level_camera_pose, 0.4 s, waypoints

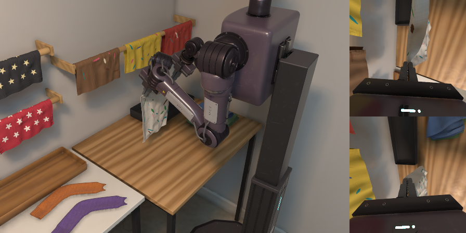R 16 692 1406, -40 87 30, 69 50 -53, 2. L -106 691 1247, -34 87 37, 69 50 -53, 2. Base. Camera 1822, 1 54 84, 100 -3 0
R504673602460587530569550447002 L473673562466587537569550447002 B500500500

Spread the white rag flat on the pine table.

R504672601460587530569550447000 L473672562467587537569549447000 B499499500
